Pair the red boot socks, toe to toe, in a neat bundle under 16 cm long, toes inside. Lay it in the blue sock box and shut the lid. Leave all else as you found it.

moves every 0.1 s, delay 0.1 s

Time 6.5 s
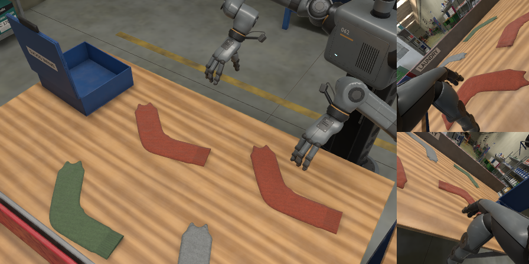C546 R529722544501600500421501439096t517487622i529606624m506607625r482607621e566682646 L588720447500600500579500561096t517513622i529394623m506393625r482393621e684721453

hold
B501500497
B504500489
B508500477
R499501501 B512500464
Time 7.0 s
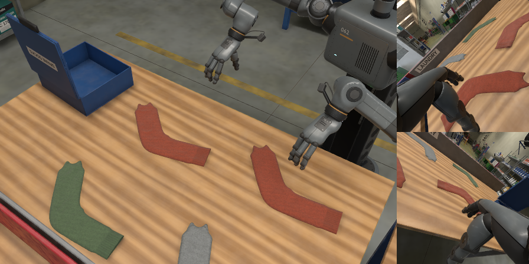C546 R528721546501600500420501440096t517487622i529606624m506607625r482607621e566682647 L585720448499600500580500559096t517513622i529394623m506393625r482393621e682721452

L497500501 B516499454
B519499445
R499500501 L499500501 B521499438
B523498433
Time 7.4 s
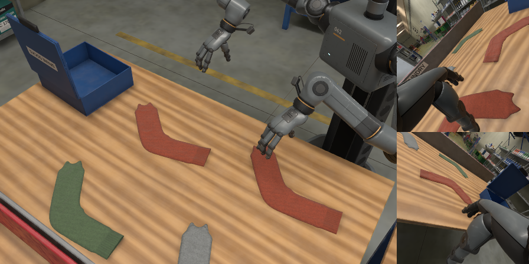C546 R519722564501600500412501452096t517487622i529606624m506607625r482607621e572682658 L560720459500600500588500547096t517513622i529394623m506393625r482393621e660721449

R500499501 L500500501 B526498427
B527498424
B527498423
B527498423
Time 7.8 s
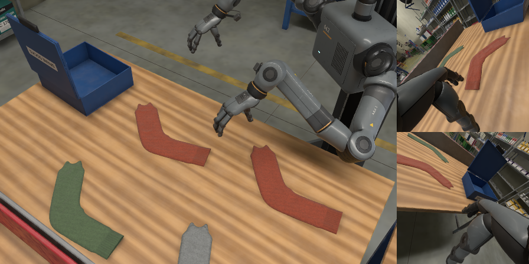C546 R511722594501600500404501473096t517487622i529606624m506607625r482607621e583681673 L527720482500600500597500526096t517513622i529394623m506393625r482393621e624721450

B527498425
B526498428
B524498432
B522498439
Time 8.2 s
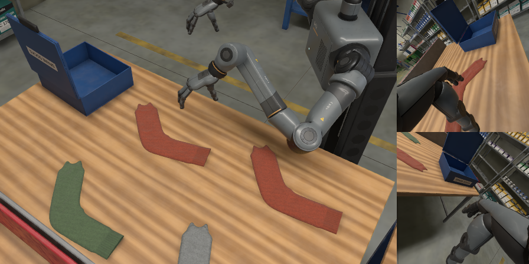C546 R509722626501600500400501496096t517487622i529606623m506607625r482607621e598681686 L500720513500600500600500503096t517513622i529394623m506393625r482393621e586721460

B519499448
B515499458
B512499467
R501499498 L501499498 B508499476
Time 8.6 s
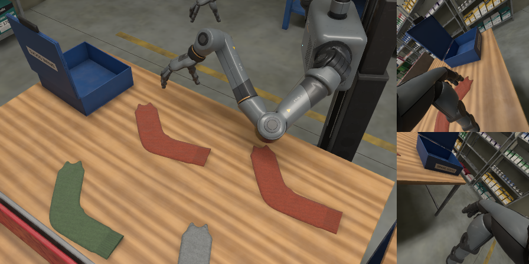C546 R512722646501600499401501511096t517487622i529606624m506607625r482607621e610681693 L486720536500600500599500488096t517513622i529394623m506393625r482393621e561721472

B504499487
R500500498 L501500498 B502499499
R500499498 B504499510
B508500522
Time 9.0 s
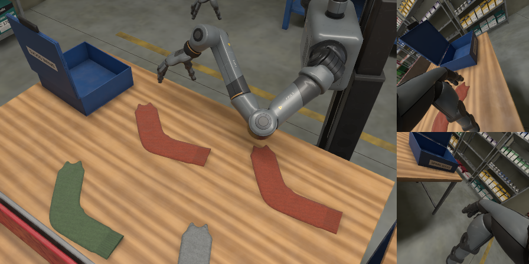C546 R513722650501600499401501514096t517487622i529606624m506607625r482607621e613682694 L484720541500600500599500485096t517513622i529394623m506393625r482393621e554721475

L499501499 B512500535
R498501499 B516500546
L499501498 B519500556
R499500498 L500500498 B522501565
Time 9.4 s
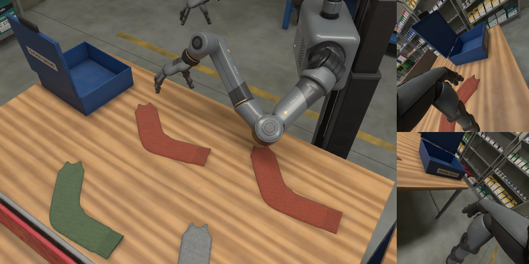C546 R499722637501600499400501504096t517487622i529606624m506607625r482607621e597682692 L481720525500600500600500495096t517513622i529394623m506393625r482393621e558721469

B525501573
L500500498 B527502578
R499500499 B528502581
B529502584
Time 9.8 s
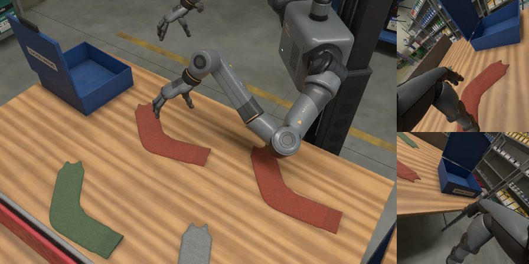C546 R476722607501600500401501483096t517487622i529606623m506607625r482607621e562682682 L482720493500600500599500516096t517513622i529394623m506393625r482393621e568721455

B529502583
B528503581
B526502577
B525502570
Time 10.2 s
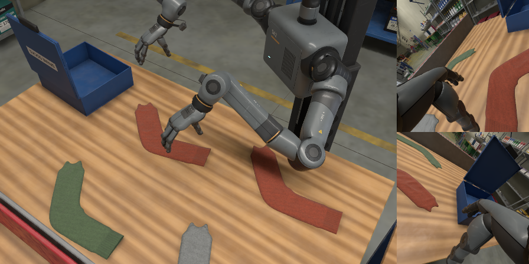C546 R458722567501600500408501460096t517487622i529606623m506607625r482607621e524682661 L491720459500600500592500539096t517513622i529394623m506393625r482393621e584721442

B523502562
B519502554
R500500501 L500500501 B515502543
R501499502 B512501531
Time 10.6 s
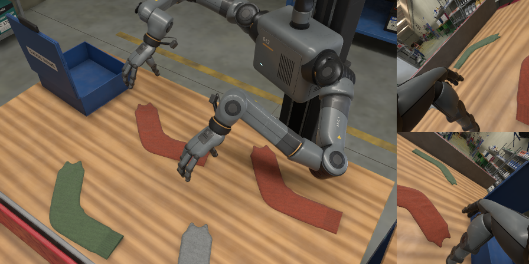C546 R451722533501600501418501443096t517487622i529606623m506607625r482607621e494682634 L505720433500600500583500556096t517513622i529394623m506393625r482393621e601721434

L500498502 B508501519
R500500502 L499499502 B504501508
R500500503 L499499502
hold
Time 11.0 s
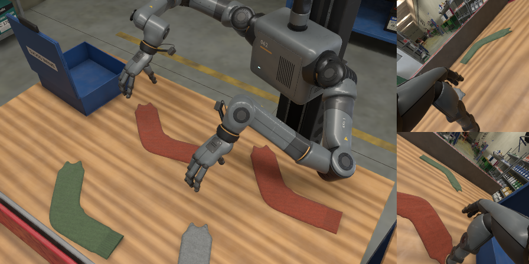C546 R450722527501600500420501440096t517487622i529606623m506607625r482607621e489682628 L507720429500600500581500559096t517513622i529394623m506393625r482393621e604721433

hold
hold
hold
Rt500504501i500496501m500496500r500496500 L511502498500504500500t500496501i500504501m500504500r500505500 B500500500
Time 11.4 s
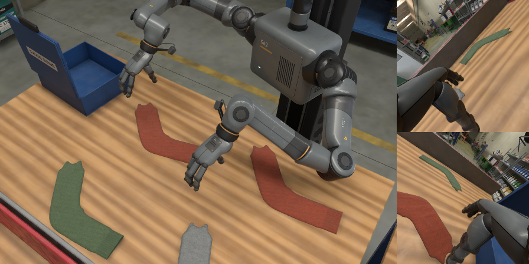C546 R450722527501600500420501440096t517487622i529606623m506607625r482607621e490682629 L507720429500600500581500559096t517513622i529394623m506393625r482393621e603721433

Rt500509502i499491501m500490500r501490500 L524504496500508500500t500491502i499509501m500510500r501510500
Rt500510501i499488501m500488500r501488500 L537506493500512500500t500490501i499512501m500512500r501512500
Rt500512500i499488500m500488500r501489500 L544508491500515500500t500488500i499512500m500512500r501512500
Rt500511500i499489500m500488500r501488500 L547509491501516500500t500489500i499511500m500512500r501512500
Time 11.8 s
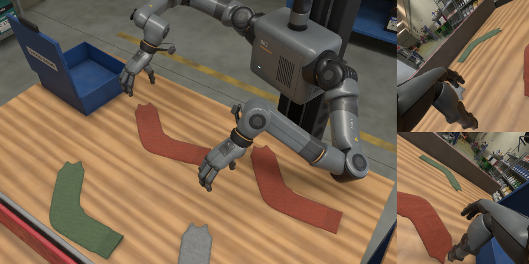C546 R450722528501600500420501440081t517497624i528594625m506596625r483595621e490682629 L519722427499600500588501547081t517503624i528406625m506404625r483405621e614723433

Rt500512500i499489500m500488500r501488500 L548509492501516499500t500488500i499511500m500512500r501512500
Rt500514500i499489500m500488500r501488500 L548509491500516499500t500486500i499511500m500512500r501512500e543512517
Rt500512500i499489500m500488500r501488500 L547509491500516500500t500488500i499511500m500512500r501512500e537514520
Rt500510500i499489500m500489500r501489500 L548510491501517499500t500490500i499511500m500511500r501510500e533513521
